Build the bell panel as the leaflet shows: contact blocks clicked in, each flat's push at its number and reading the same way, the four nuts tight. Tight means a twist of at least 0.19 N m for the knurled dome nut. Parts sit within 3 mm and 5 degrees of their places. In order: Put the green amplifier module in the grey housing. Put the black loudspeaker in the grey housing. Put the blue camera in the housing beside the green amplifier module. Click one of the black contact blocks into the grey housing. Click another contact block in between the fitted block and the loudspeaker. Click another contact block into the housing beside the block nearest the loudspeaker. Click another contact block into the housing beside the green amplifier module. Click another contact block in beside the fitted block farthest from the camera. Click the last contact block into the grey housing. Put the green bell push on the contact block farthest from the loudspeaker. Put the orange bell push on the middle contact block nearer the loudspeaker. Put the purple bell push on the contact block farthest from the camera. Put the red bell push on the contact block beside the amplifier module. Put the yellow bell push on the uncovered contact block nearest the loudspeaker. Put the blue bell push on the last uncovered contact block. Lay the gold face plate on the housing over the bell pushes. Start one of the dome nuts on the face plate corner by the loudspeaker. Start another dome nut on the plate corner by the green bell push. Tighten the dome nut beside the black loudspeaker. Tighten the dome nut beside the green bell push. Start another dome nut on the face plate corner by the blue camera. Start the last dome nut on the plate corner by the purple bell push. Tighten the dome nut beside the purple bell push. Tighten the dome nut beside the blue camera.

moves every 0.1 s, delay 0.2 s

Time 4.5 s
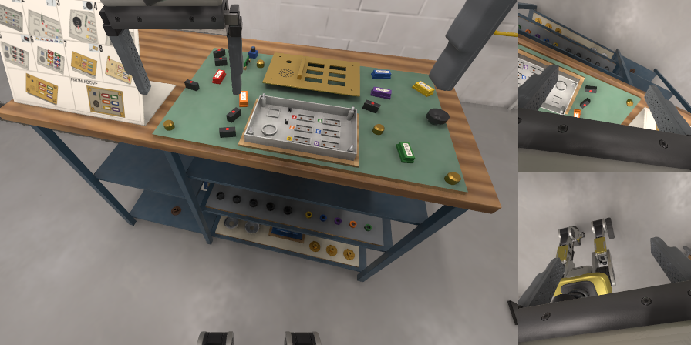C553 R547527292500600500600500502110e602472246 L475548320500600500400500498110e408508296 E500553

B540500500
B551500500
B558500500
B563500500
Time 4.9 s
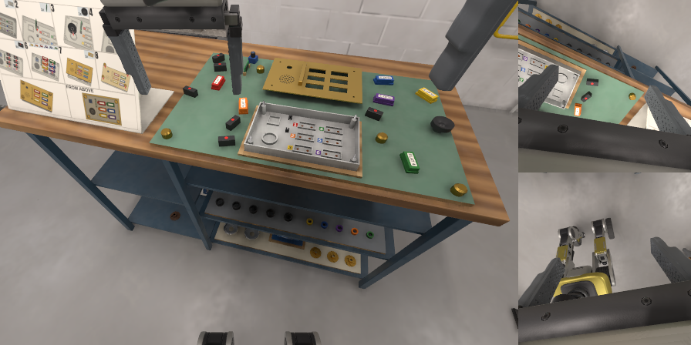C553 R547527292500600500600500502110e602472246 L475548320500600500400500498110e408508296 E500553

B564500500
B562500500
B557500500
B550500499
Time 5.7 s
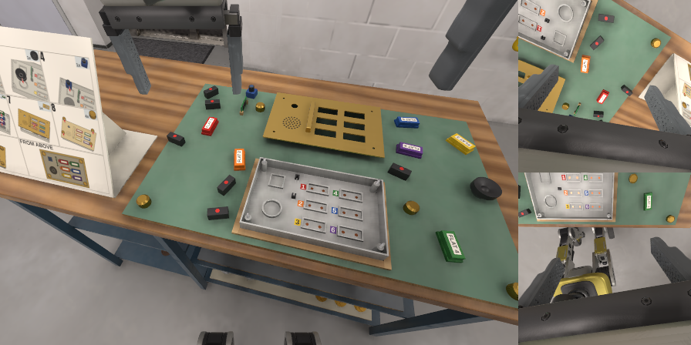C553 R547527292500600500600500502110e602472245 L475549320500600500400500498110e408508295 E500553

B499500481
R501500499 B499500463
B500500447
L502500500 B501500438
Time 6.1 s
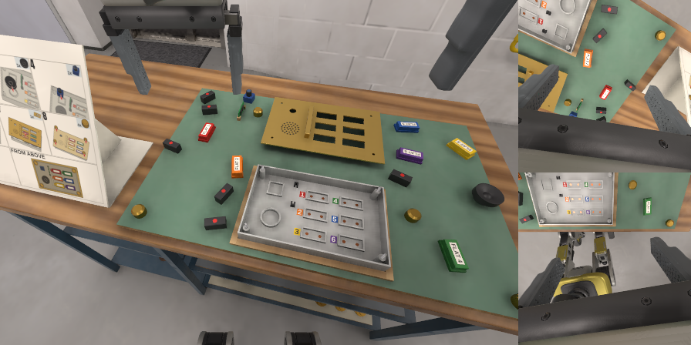C553 R547527292500600500600500502110e602472246 L475548320500600500400500498110e408508296 E500553

B501500436
B501500441
B500500452
B500500468
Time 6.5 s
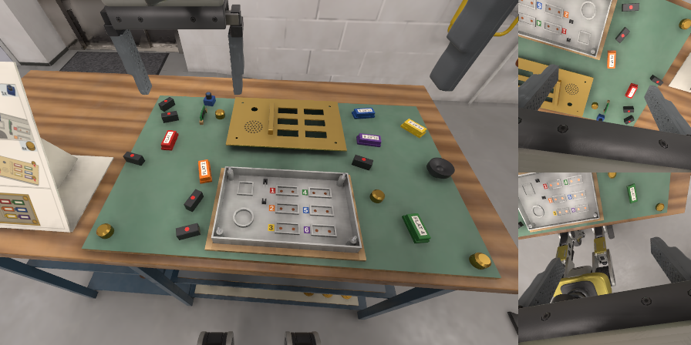C553 R547527292500600500600500502110e602472246 L475548320500600500400500498110e408508296 E500553

L499500500 B500500486
L498500500
R499500501
hold
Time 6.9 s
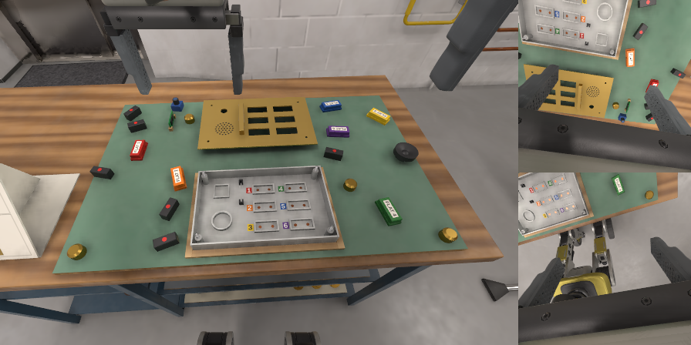C553 R547527292500600500600500502110e602472246 L475548320500600500400500498110e408508296 E500553

hold
hold
Le500494498
Le499484494
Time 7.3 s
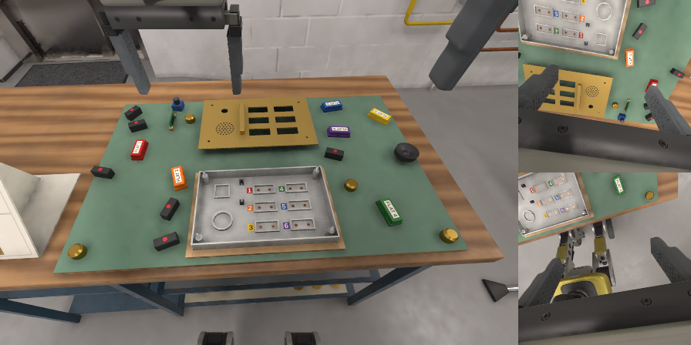C553 R547527292500600500600500502110e602472246 L475548320500600500400500498110e408508296 E500553

Le500477491
Le501476490
Le502476489
Le503476489
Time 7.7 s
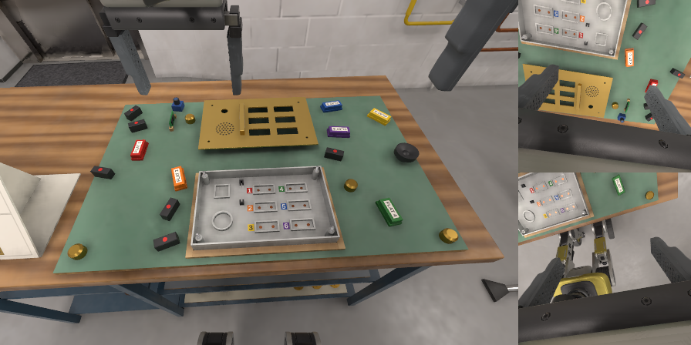C553 R547527292500600500600500502110e602472246 L475548320500600500400500498110e408502294 E500553

Le503481491
hold
hold
hold
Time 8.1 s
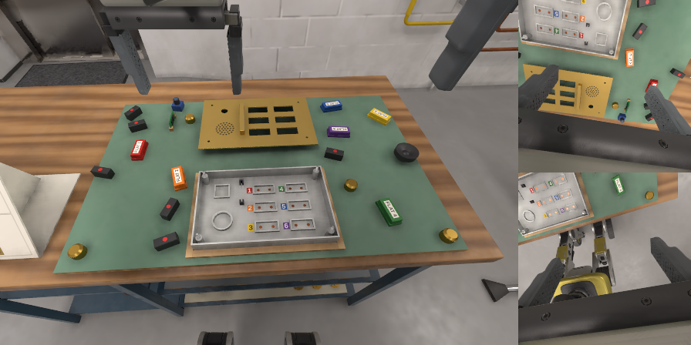C553 R547527292500600500600500502110e602472246 L475548320500600500400500498110e409493289 E500553

hold
R502500501500501500500
R505499502501503501500
R508498503502504502500
R511498503502506503500e507505490
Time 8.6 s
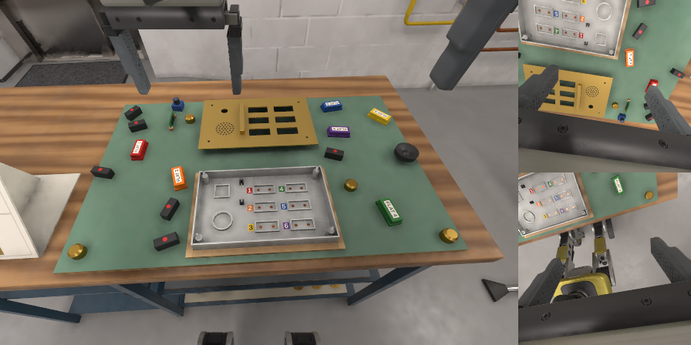C553 R548527293500600500600500501110e602472246 L475548320500600500400500498110e409492289 E500553

R514499504502507503500e508506488
R517499505503509504500e511509486
R520499505503510505500e513512485
R522500505503511506500e514515485
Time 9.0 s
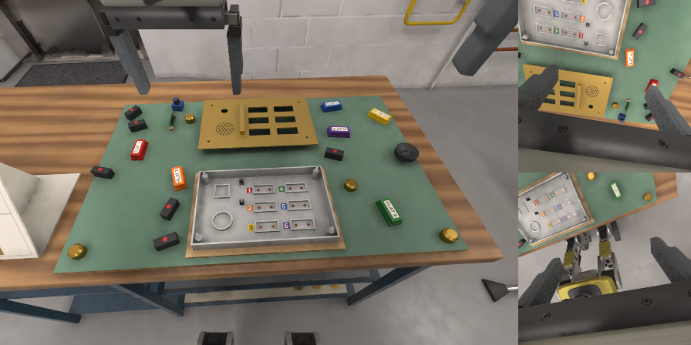C553 R553526294495600504600505492110e606474242 L475548320500600500400500498110e409492289 E500553

R523501505503512507500e516518485
R524503506503512508500e516521484
R524506505503512508500e516523485
R523509505502512509500e517527487
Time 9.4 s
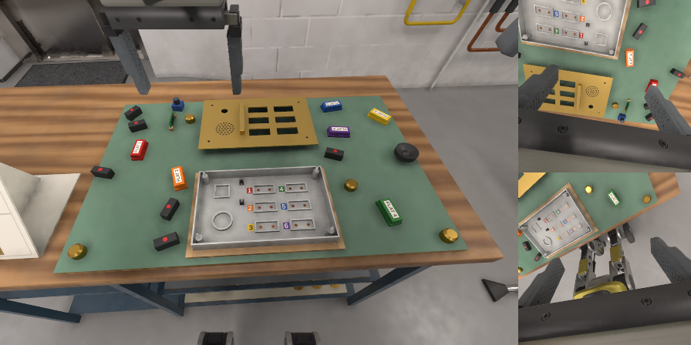C553 R562527297486599509596516475110e612481236 L475548320500600500400500498110e409492289 E500553

R521511505501512510500e517529489
R519514506501511511500e516532491
R515517506500510511500
R511521507499508511500
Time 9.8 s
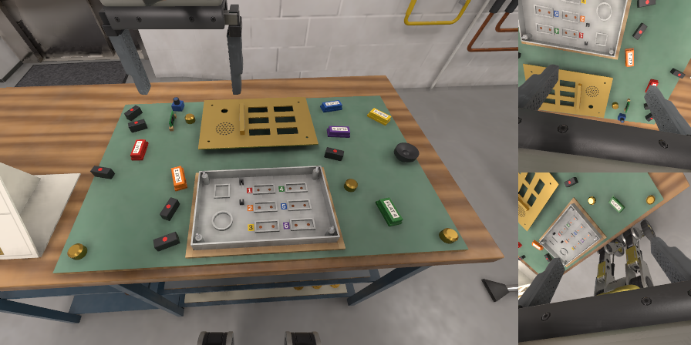C553 R572531299474595515586530460110e620493230 L475548320500600500400500498110e409492289 E500553

R506523508498506511500e513538504
R499525510497505511500e512539509
R493525511497503511500e509538515
R487525512497501509500e507535518
